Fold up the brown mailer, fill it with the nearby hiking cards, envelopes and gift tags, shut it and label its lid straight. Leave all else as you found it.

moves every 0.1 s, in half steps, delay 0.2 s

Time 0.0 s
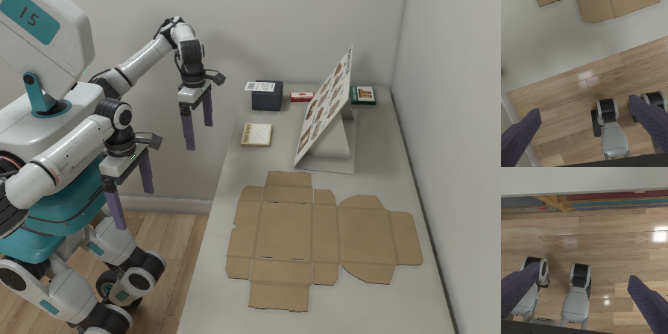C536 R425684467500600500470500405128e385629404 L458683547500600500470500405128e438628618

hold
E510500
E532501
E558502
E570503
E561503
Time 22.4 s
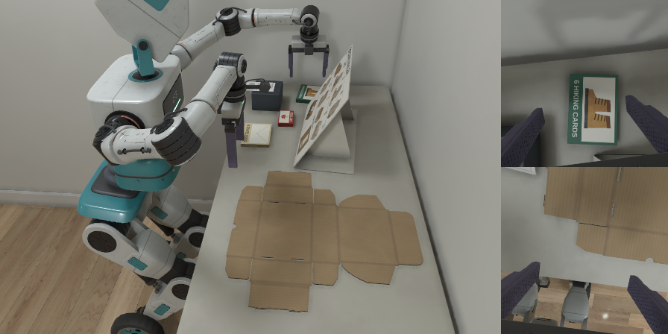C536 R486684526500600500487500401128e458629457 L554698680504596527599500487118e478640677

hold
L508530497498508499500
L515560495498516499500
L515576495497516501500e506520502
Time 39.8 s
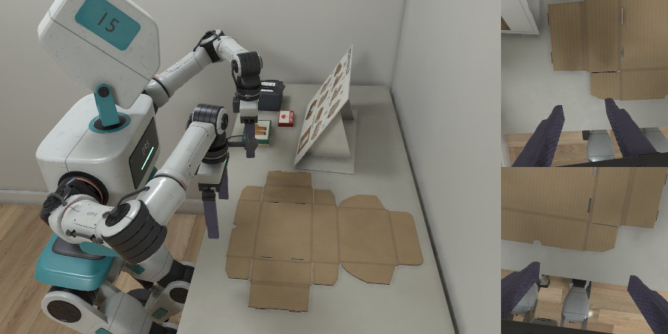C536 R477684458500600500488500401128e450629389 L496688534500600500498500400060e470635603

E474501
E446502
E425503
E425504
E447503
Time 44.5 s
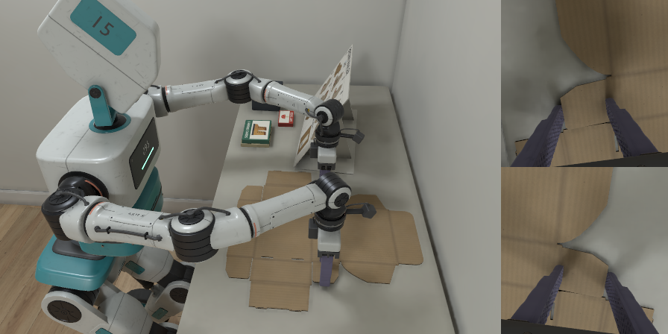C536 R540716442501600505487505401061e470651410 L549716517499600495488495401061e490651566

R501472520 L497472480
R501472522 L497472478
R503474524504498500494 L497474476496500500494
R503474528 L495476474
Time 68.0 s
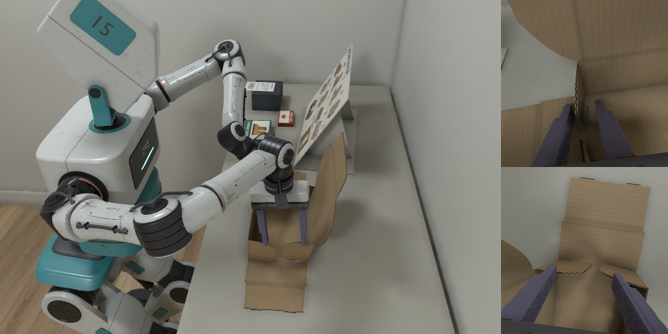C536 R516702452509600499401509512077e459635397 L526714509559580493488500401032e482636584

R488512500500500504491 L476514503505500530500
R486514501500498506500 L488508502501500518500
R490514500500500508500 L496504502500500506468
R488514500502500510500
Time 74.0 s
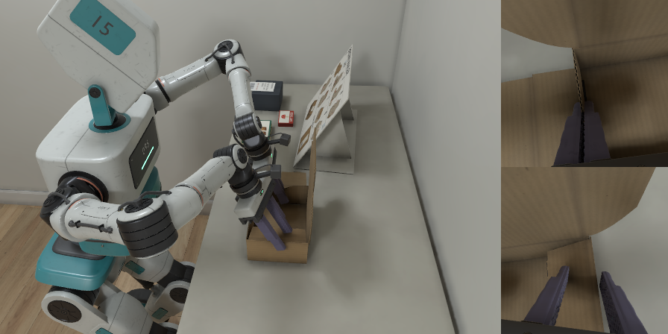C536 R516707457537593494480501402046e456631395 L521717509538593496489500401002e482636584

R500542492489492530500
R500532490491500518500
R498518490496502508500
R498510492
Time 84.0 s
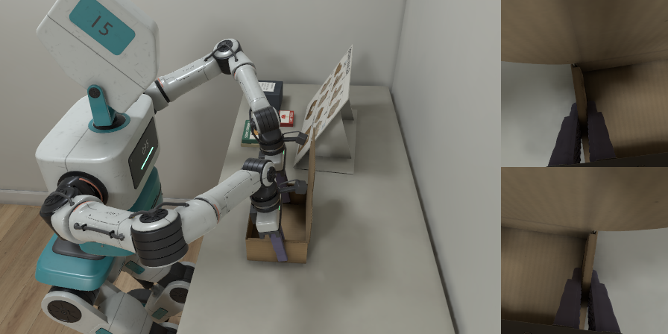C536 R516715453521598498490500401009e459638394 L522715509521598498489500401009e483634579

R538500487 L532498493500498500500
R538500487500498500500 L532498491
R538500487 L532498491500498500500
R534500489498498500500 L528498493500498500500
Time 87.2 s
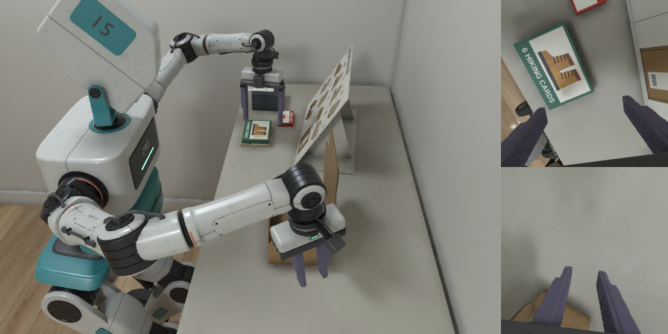C536 R527682406511599513405514472036e447632385 L504696593499599486597498476120e437650631

L495500518
hold
hold
hold
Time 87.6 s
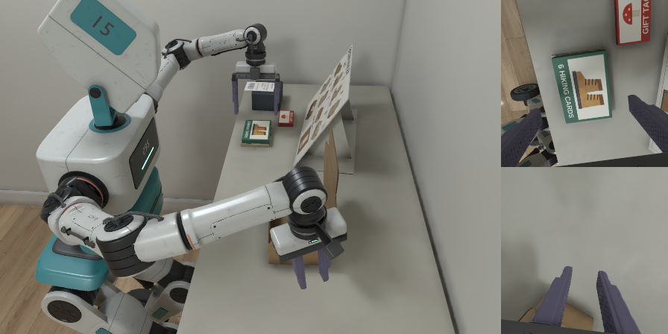C536 R527682406511598514405515473036e447632385 L501696602498599484600500490126e434653632

hold
hold
L502534502
L502566502
L500582502
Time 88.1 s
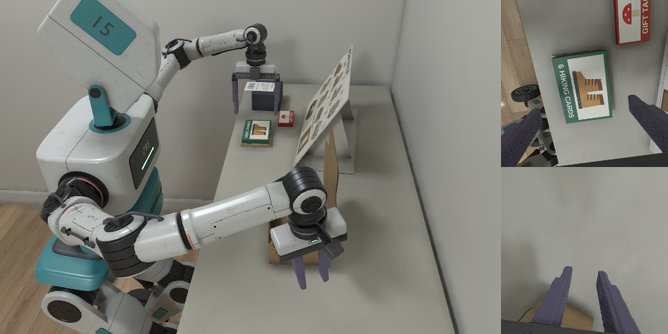C536 R527682406511598514405515473036e447632385 L501699602498599485599500490126e433654632

L500578500
L500564500
L500546500
L500524502
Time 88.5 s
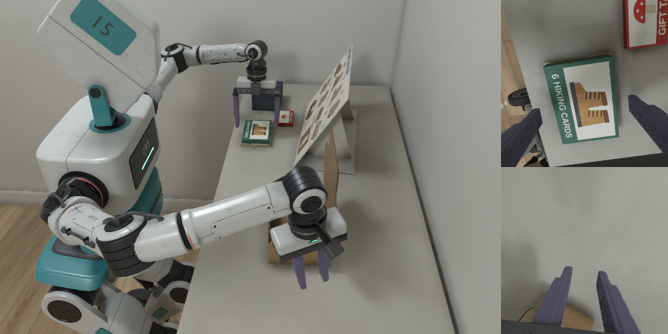C536 R527682406511598513405515473036e447632385 L501714602498599485599501490126e431658633

hold
hold
L500498500500500498470
hold
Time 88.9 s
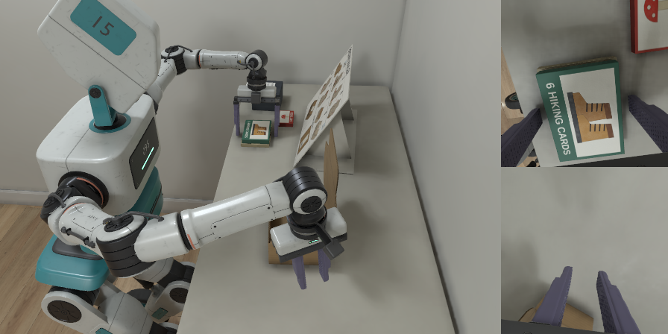C536 R527682406511598513405515473036e447632385 L501718603498599485599500490126e431659633

hold
hold
hold
hold
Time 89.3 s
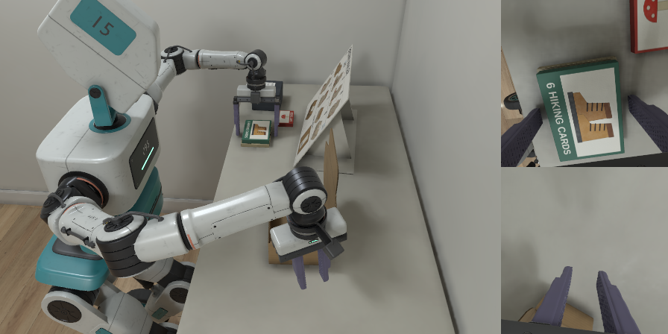C536 R527682406511598513405515473036e447632385 L501718603499599485599500490099e430659633

hold
L500490500
L500478500
L502456498
L502438498
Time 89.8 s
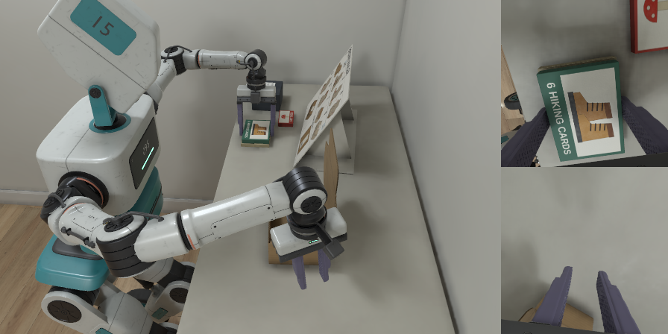C536 R527682406511598513405515473036e447632385 L501717603499599485599500490099e430659633

L500428500
L500432500
L500458500
L500486500
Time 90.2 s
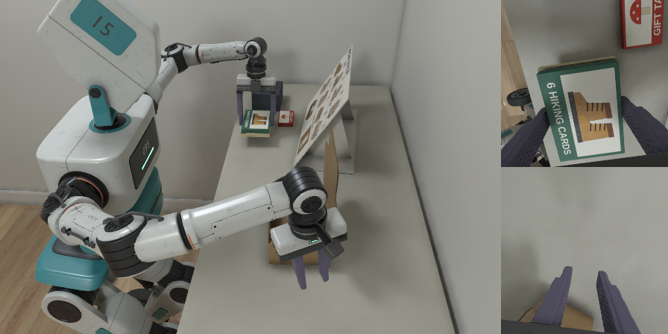C536 R527682406511598513405515473036e447632385 L501704602499599485599499490099e433656633

L500498500
hold
L500496498
L502478492
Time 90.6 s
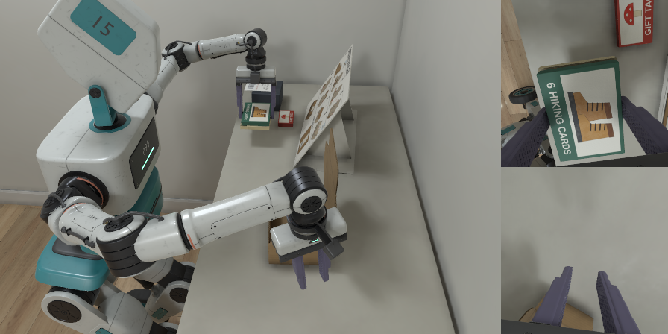C536 R527682406511598513405515473036e447632385 L501700602499599485599500490099e433655632

L509460476e516474493
L522468439e537458483
L536484401500498500500e553450474
R500502500 L540496383e563448464
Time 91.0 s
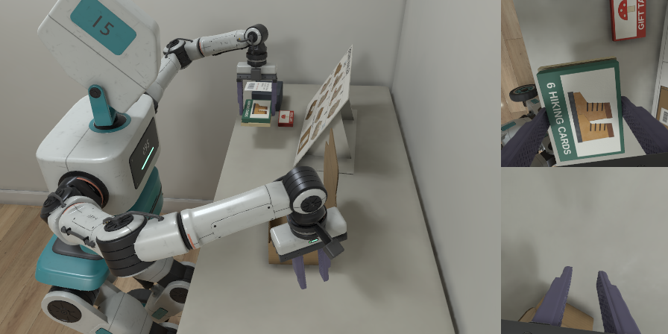C536 R527682406511598513405515473036e447632385 L504694596499599485599499490099e437650631

L542498379498498500500e568450456
L542498381498498500500e570454448
L542498381e570460442
L540496381e570464434
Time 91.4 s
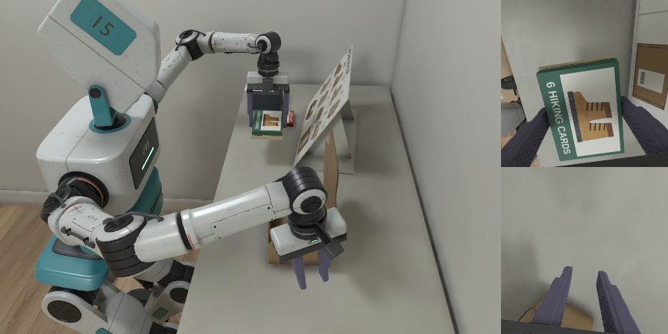C536 R527682406511598513405515473036e447632385 L513694570498599485600501491099e452639621

L540496381498498498500e567466428
L536498381e563470422
L530500381
L524500381498498500500
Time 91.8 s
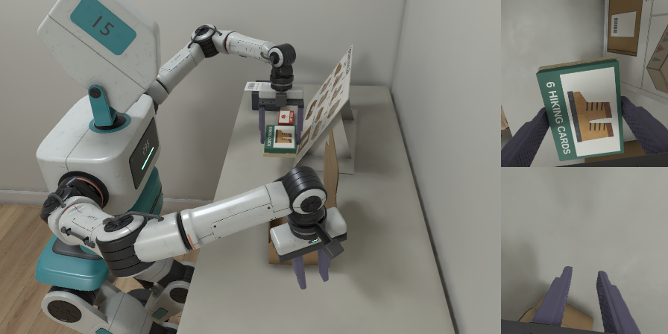C536 R527682406511598513405515473036e447632385 L521693545498599485600500492099e467631605

L518500381
L510502382
L508502382e533488409
L508500382
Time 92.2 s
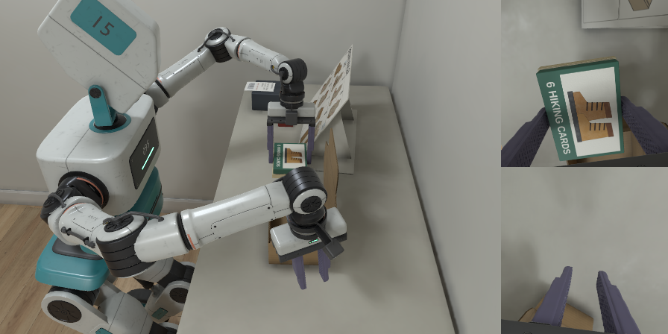C536 R527682406511598513405515473036e447632385 L525694515498599485600501493099e478629586

L506502384500498498500
L504502384
L506504388
L505518406
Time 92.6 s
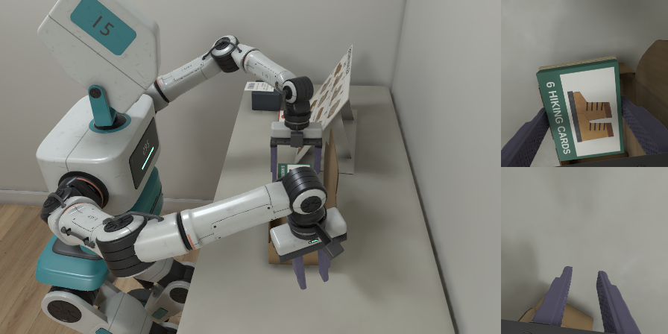C536 R527682406511598513405515473036e447632385 L526694493498599485600501494099e483628564

L503538430
L503562464
L502580490e510530498
L500580500e510528506
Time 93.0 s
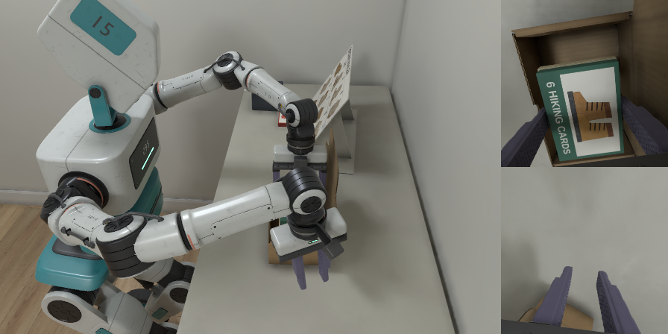C536 R527682406511598513405515473036e447632385 L527705477499599485600500494099e486634549

L500566502e510526504
L500540502e506516504
L500520502500500500507
hold
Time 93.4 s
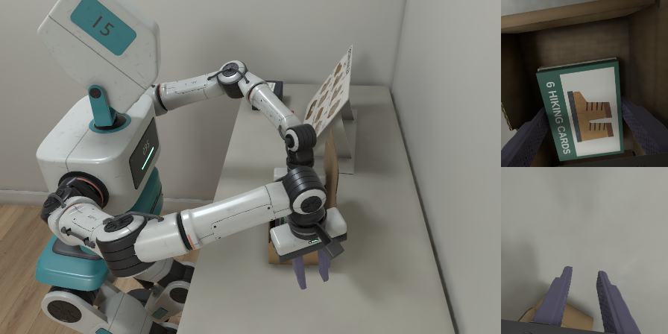C536 R527682406511598513405515473036e447632385 L527717477499599485600500494099e487639550

hold
hold
L500500500
hold
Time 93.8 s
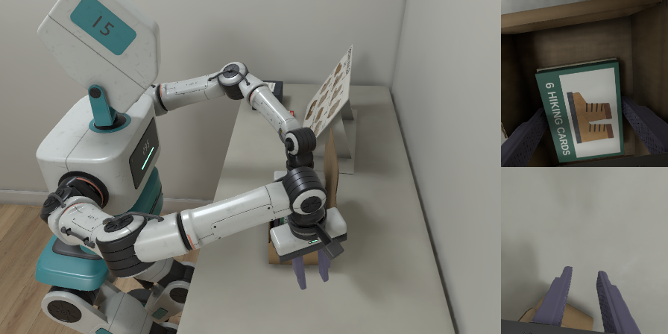C536 R527682406511598513405515473036e447632385 L527718477499599485600500494106e488640550

hold
L498464500
L498428500
L498404504
L496402514
L496428554
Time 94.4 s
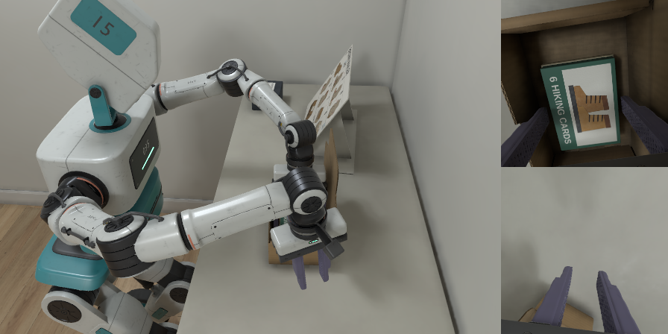C536 R527682406511598514405515473036e447632385 L527705478499599485600500494106e486634550

L496466598502500500500
L498488624504502500500e484478604
L495494630504502500500
L493492630506502500500
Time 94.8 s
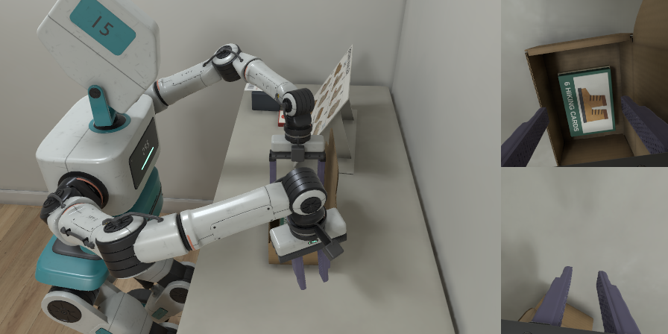C536 R527682406511598514405515473036e447632385 L526695492500599485600499494106e483628567

L495494632
L497496630506502502500
L497496630506502502476e461504581
L499498630e457506577
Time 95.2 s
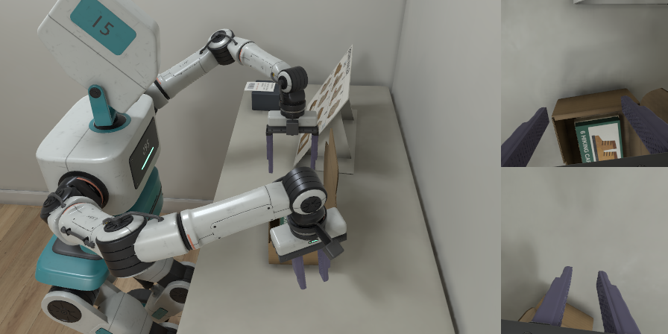C536 R527682406511598514405515473036e447632385 L525693524500599488600499492106e476628589

L501500630504500500500
L503504632506500500500
L507504630506502500500
L507506630506502500500
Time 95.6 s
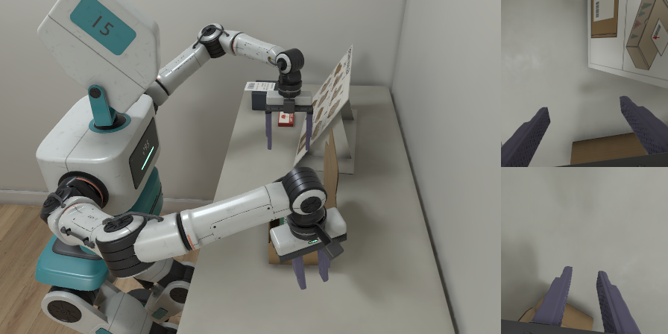C536 R527682406511598514405515473036e447632385 L525693550500600491600499492082e467631606

L507506630506502500500e465518541
L507506630506500500500e467514535
L509506630506500500500e471516529
L509506630506502500500e477518523
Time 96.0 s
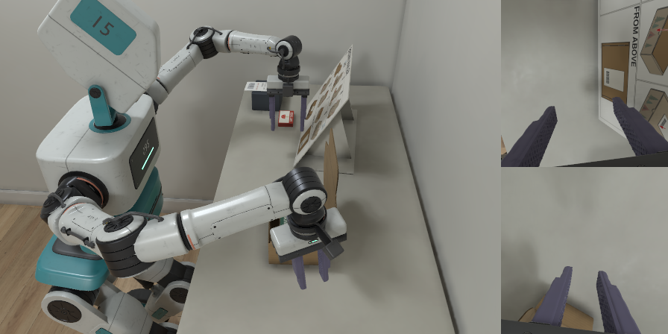C536 R527682406511598514405515473036e447632385 L527694582500600494600500490082e459636615

L507506630e483516517
L507506628506500498500e490514514
L507506626506500498500e496512508
L508504612506502500500e506506498
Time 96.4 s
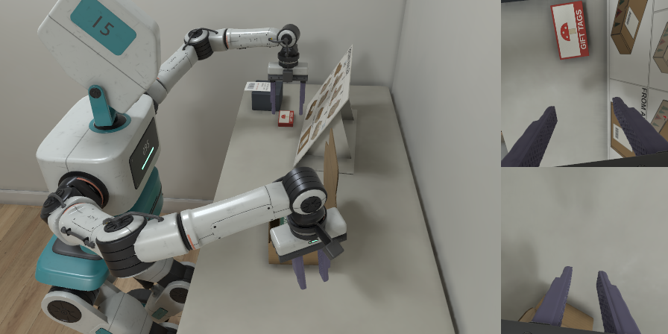C536 R527682406511598514405515473036e447633385 L528696607499600496599500489082e455640620

L507504592e510502492
L506502552
hold
L504498500502500498500
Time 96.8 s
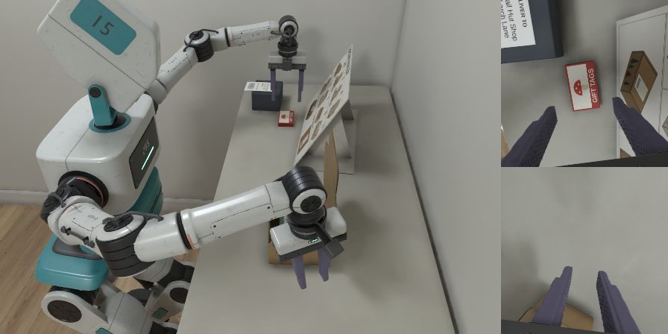C536 R527682406511598513405515473036e447632385 L529697630499600499599501489082e456641619

hold
L500506500
L500532498
L498562498
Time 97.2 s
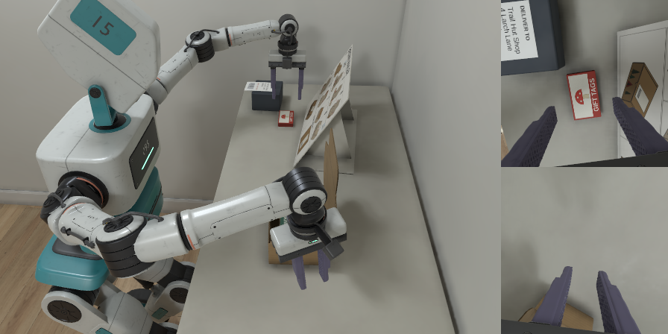C536 R527682406511598513405515473036e447632385 L529697630500600500599500488082e456641619

L498580500
L498580500
L498564498
L500544498
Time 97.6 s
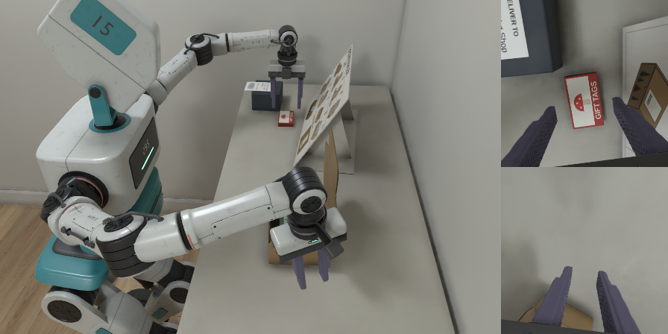C536 R527682406511598513405515473036e447632385 L529713630500600500599500489082e455647622

L500524500
hold
hold
L502498500500500500471
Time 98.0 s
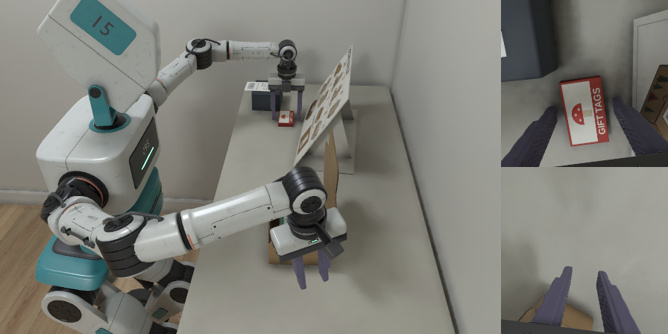C536 R527682406511598513405515473036e447632385 L529719630500600500599500489082e454649622

hold
hold
hold
hold
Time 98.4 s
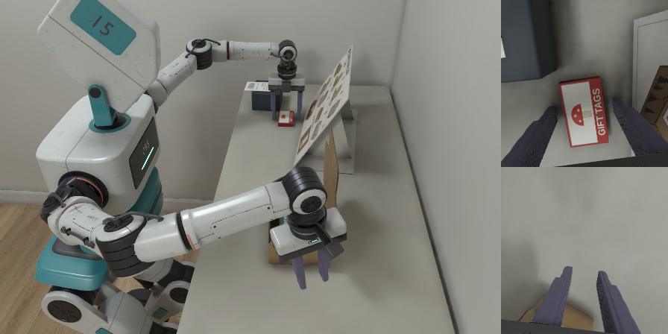C536 R527682406511598513405515473036e447632385 L529719630500600500599500489055e455649622

hold
L500498500500500500497
L500490500
L500478500
L500458500
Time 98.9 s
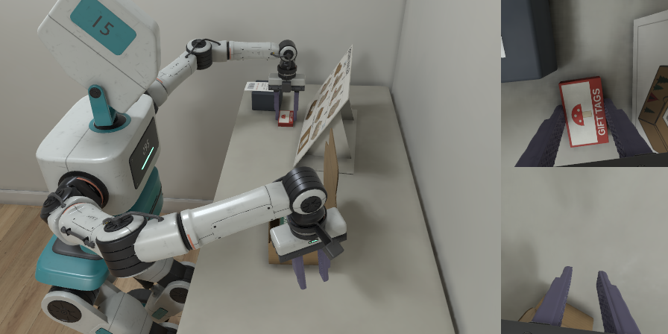C536 R527682406511598513405515473036e447632385 L529718630500600500599500489055e455648622

L500440500
L500428498e502470490
L498432500
L498458500
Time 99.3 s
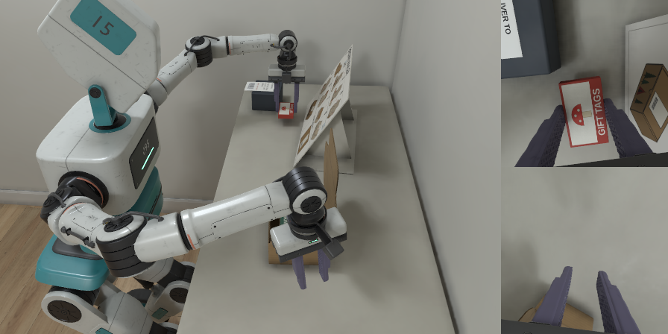C536 R527682406511598513405515473036e447632385 L529704630500600500599500489055e455644621

L500488500
L502500500
hold
L500496498
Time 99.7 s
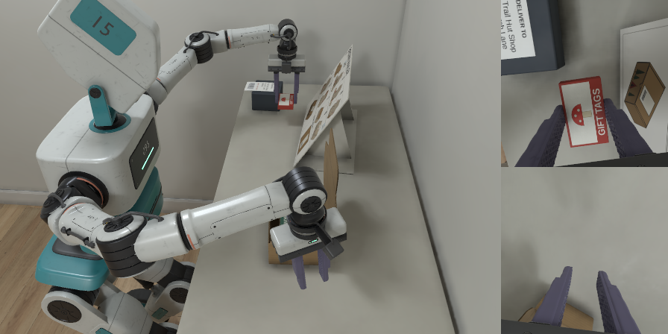C536 R527682406511598513405515473036e447632385 L529701630500600500599500489055e455642620

L498480492
L499462478
L496468436500498500500
L496486396
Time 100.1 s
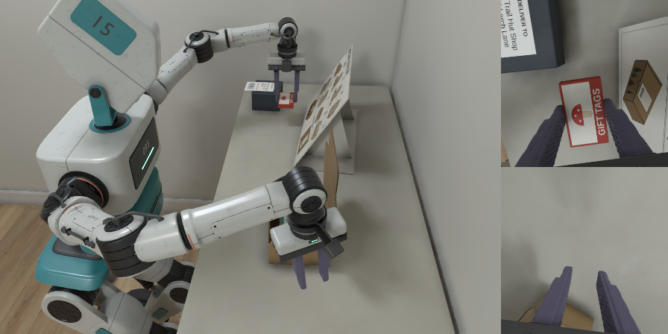C536 R527682406511598513405515473036e447632385 L529696628500600500599500489055e455641620

L492496378
L492498376500498500500e506484490
L492498376e515478483
L495498374e523480475
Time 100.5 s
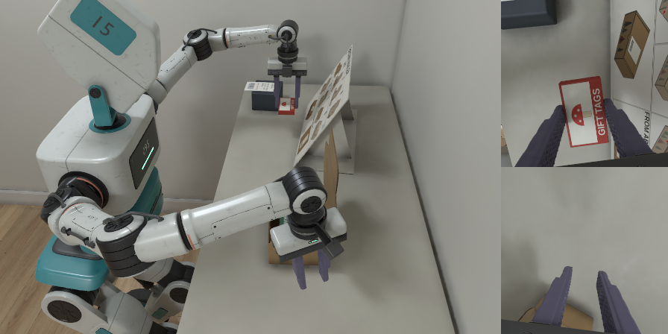C536 R527682406511598513405515473036e447632385 L528694603500600501599500490055e455638619

L494500376498498502500e527480469
L494500376
L492498376498498500500
L492498376
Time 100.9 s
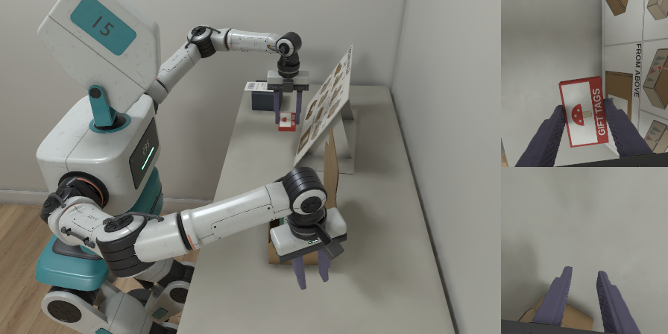C536 R527682406511598513405515473036e447632385 L526694576500600501600500491055e461633612

L494500378e538476443
L496500378498498500500e538474435
L496498380e538480431
L498500382e539484425
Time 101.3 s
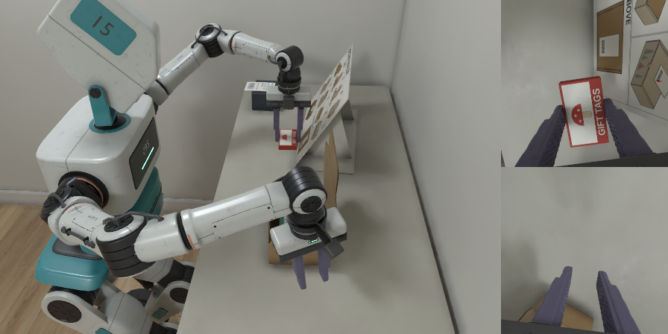C536 R527682406511598513405515473036e447632385 L525694549500600501600500492055e470628599

L502502382
L504502382
L504502384
L506502386500498500500
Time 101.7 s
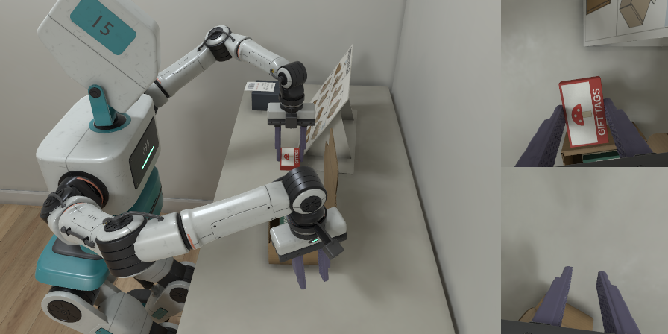C536 R527682406511598513405515473036e447632385 L525694520500600500600500493055e479626581

L506502386
L506504386e510506396
L506504386498500498500
L506508394
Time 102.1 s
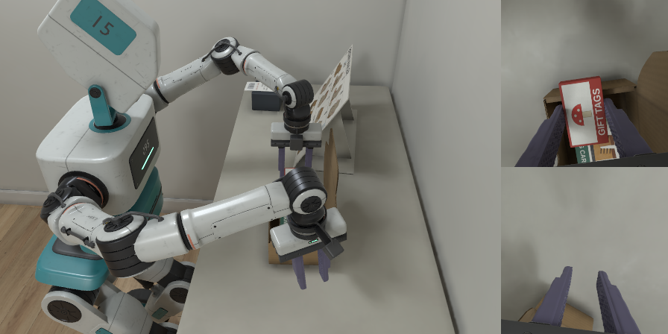C536 R527682406511598513405515473036e447632385 L526695498499600501600501494055e483627558

L505530422
L504556454
L503566482
L500560496
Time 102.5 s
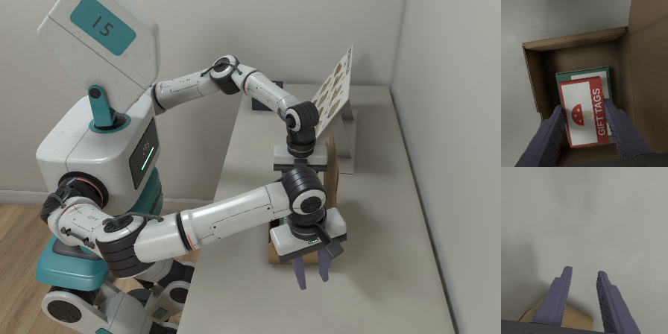C536 R527682406511598513405515473036e447632385 L527703480499600501600501494055e484633541

L502540500
L502520500498500500517
L500508502
L500502502
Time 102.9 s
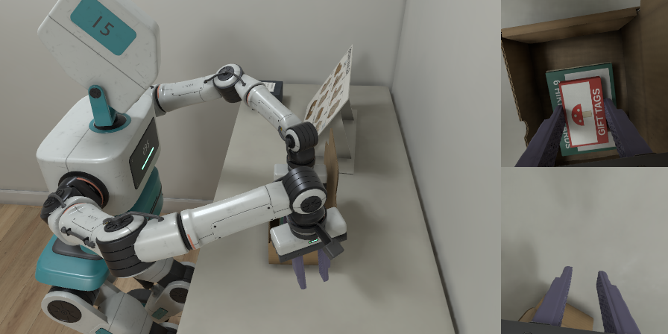C536 R527682406511598513405515473036e447632385 L527711479500600500600500494055e485637541

hold
hold
hold
hold
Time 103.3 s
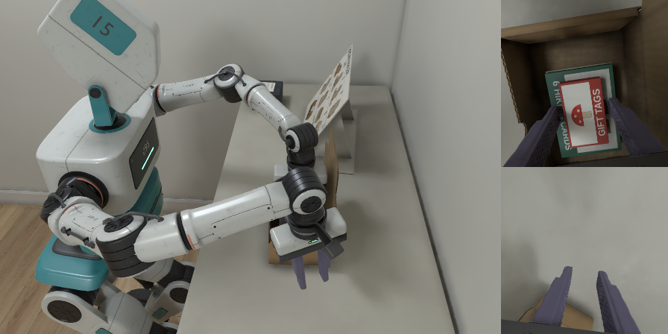C536 R527682406511598513405515473036e447633385 L527711480500600500600500494072e486638542

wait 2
R508498510504504500506 L498464500
R513496520508508500500 L496428504500500498472
R517496527510508500500 L497416530496500498500
R521496531512510498500 L500426562492500498500e491450578
R523494533514512499500 L503440594486500498500e490456616
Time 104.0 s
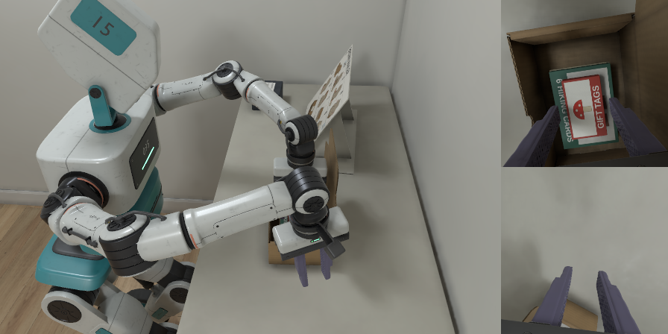C536 R529681409512598517404515477042e450633387 L527701480501600499600499494072e484631545

R523494533516512499500 L502454612484500497500
R523496533514510499500 L504460622484500497500
R523494531514510501500 L508460622482500497500
R521494531514512501500 L520458617480502495500
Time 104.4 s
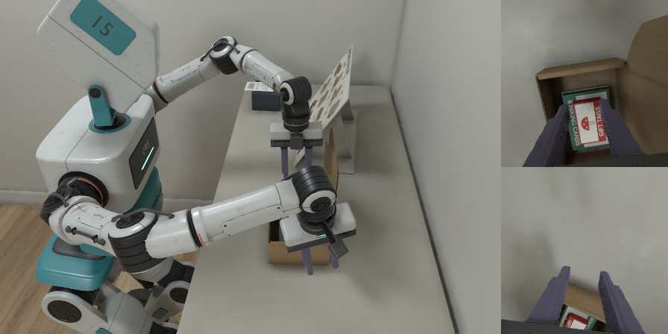C536 R534680416514595526403518487042e453634389 L527689502504599489600496494044e480625574

R523494533514512499500 L536462607480502493500
R523494531514512499500 L559466586476502489500e476522565
R521496529514512499500 L578474563474502487500e491524538
R521496527512510498500 L579488521476504489500e510526506
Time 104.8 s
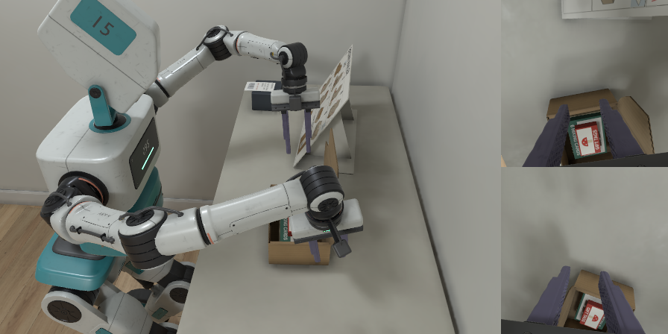C536 R539679423517592535402519497042e455635392 L533680526509596473599489494044e473629596

R517496523510508500500 L565504484480504491500e523524485
R510498512506504500500 L539506477
L512502490496500498500
L500498498
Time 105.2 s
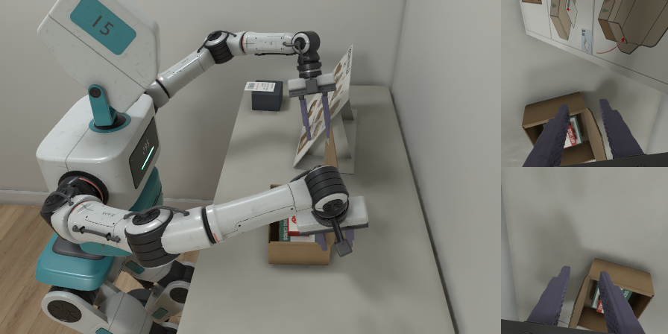C536 R543678428519589541402519506042e457636393 L549678529514589457598481494044e476634595

hold
hold
hold
hold
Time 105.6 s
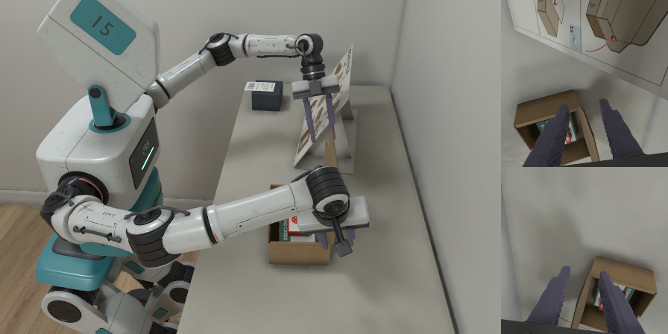C536 R543678428520589541402519506042e457636393 L549678529515589456598481494044e476634595

L498500500
hold
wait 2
R499512526 L497512474
R498524548 L494522452
